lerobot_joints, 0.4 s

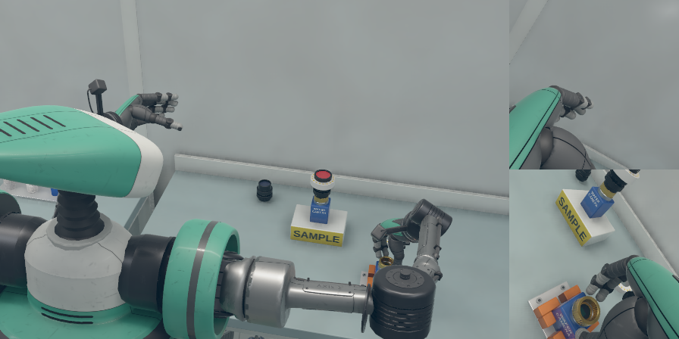R joints 54 95 -61 90 119 -49 -47, 451 -501 80, 0 -1 -100, 86 51 0, 41, tips 15 18 124, 23 75 126, 6 75 125, -10 40 66, -21 39 59. L joints 35 -1 -19 135 14 -81 87, 483 -14 374, 38 -90 -20, -92 -38 -1, 96, tips 15 12 123, 21 -106 124, 4 -106 125, -13 -107 122, -28 -104 102. Torso joints 268. Base. Camera -754 -450 1126, 81 17 -57, 21 -98 1
{"right_j1.pos": 54.4, "right_j2.pos": 94.5, "right_j3.pos": -61.3, "right_j4.pos": 90.3, "right_j5.pos": 119.1, "right_j6.pos": -48.7, "right_j7.pos": -47.0, "right_grip.pos": 43, "right_thumb_x.pos": 14.6, "right_thumb_y.pos": 18.5, "right_thumb_z.pos": 124.1, "right_index_x.pos": 23.4, "right_index_y.pos": 75.1, "right_index_z.pos": 125.5, "right_middle_x.pos": 5.7, "right_middle_y.pos": 74.8, "right_middle_z.pos": 125.2, "right_ring_x.pos": -10.1, "right_ring_y.pos": 39.9, "right_ring_z.pos": 66.0, "right_little_x.pos": -21.2, "right_little_y.pos": 38.7, "right_little_z.pos": 59.2, "left_j1.pos": 35.1, "left_j2.pos": -1.4, "left_j3.pos": -19.2, "left_j4.pos": 134.6, "left_j5.pos": 13.6, "left_j6.pos": -80.7, "left_j7.pos": 86.7, "left_grip.pos": 100, "left_thumb_x.pos": 15.0, "left_thumb_y.pos": 12.0, "left_thumb_z.pos": 123.1, "left_index_x.pos": 21.1, "left_index_y.pos": -105.6, "left_index_z.pos": 124.2, "left_middle_x.pos": 4.0, "left_middle_y.pos": -106.2, "left_middle_z.pos": 125.3, "left_ring_x.pos": -12.6, "left_ring_y.pos": -106.9, "left_ring_z.pos": 121.5, "left_little_x.pos": -28.1, "left_little_y.pos": -104.4, "left_little_z.pos": 102.2, "t1.pos": 267.6, "forward.pos": 0.0, "left.pos": 0.0, "turn_left.pos": 0.0}

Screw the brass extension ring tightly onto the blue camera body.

{"right_j1.pos": 54.3, "right_j2.pos": 94.6, "right_j3.pos": -61.3, "right_j4.pos": 90.7, "right_j5.pos": 118.8, "right_j6.pos": -48.5, "right_j7.pos": -46.5, "right_grip.pos": 29, "right_thumb_x.pos": 14.6, "right_thumb_y.pos": 26.5, "right_thumb_z.pos": 124.1, "right_index_x.pos": 23.4, "right_index_y.pos": 68.6, "right_index_z.pos": 125.6, "right_middle_x.pos": 6.7, "right_middle_y.pos": 69.8, "right_middle_z.pos": 125.2, "right_ring_x.pos": -10.3, "right_ring_y.pos": 40.6, "right_ring_z.pos": 65.4, "right_little_x.pos": -21.0, "right_little_y.pos": 38.8, "right_little_z.pos": 58.5, "left_j1.pos": 35.1, "left_j2.pos": -1.4, "left_j3.pos": -19.2, "left_j4.pos": 134.6, "left_j5.pos": 13.7, "left_j6.pos": -80.7, "left_j7.pos": 86.7, "left_grip.pos": 100, "left_thumb_x.pos": 15.0, "left_thumb_y.pos": 12.0, "left_thumb_z.pos": 123.1, "left_index_x.pos": 21.1, "left_index_y.pos": -105.6, "left_index_z.pos": 124.2, "left_middle_x.pos": 4.0, "left_middle_y.pos": -106.2, "left_middle_z.pos": 125.3, "left_ring_x.pos": -12.6, "left_ring_y.pos": -106.9, "left_ring_z.pos": 121.5, "left_little_x.pos": -28.1, "left_little_y.pos": -104.4, "left_little_z.pos": 102.2, "t1.pos": 267.6, "forward.pos": -0.1, "left.pos": -0.1, "turn_left.pos": 0.0}
